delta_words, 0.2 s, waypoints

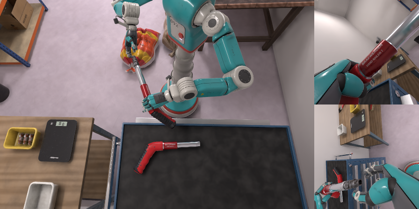R -137 586 434, 30 0 -95, -44 89 -14, 33, tips 10 9 82, 16 52 83, 4 53 83, -7 26 44, -14 26 40. L -78 604 216, -57 81 -10, 77 57 29, 0, tips 10 -25 79, 14 -37 81, 3 -34 79, -8 -36 77, -17 -54 72. Camera 1685, -6 94 33, 100 6 0

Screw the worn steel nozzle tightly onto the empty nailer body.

R right 1 near 2 open 1t500500500i500500500m500500500r500500500l500500500 L away 1 tipaway 1 close 1t505474485i498514494m500500500r500501500l500500500
